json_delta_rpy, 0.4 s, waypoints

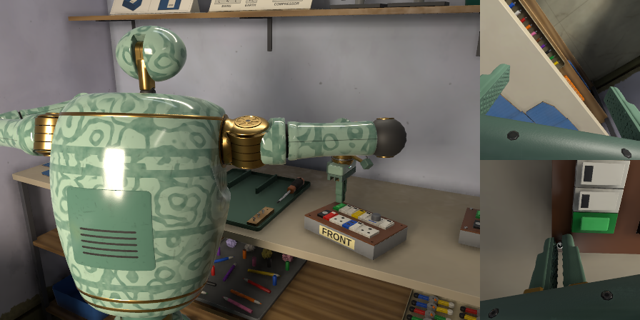R 445 -472 60, 0 0 -100, -91 42 0, 8. L 437 351 126, -1 0 -100, -37 93 0, 110. Base. Camera -817 -398 595, 93 18 -31, 18 -98 -2

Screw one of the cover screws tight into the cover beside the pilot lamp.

{"right": {"position": {"x": 0.8, "y": 0.8, "z": -0.5}, "rotation": {"roll": 0.0, "pitch": 0.0, "yaw": -55.4}, "grip": 0.00}, "left": {"position": {"x": 0.1, "y": 0.4, "z": -0.1}}, "base": {"forward": 0.1, "left": 0.1, "turn_left": 0.0}}
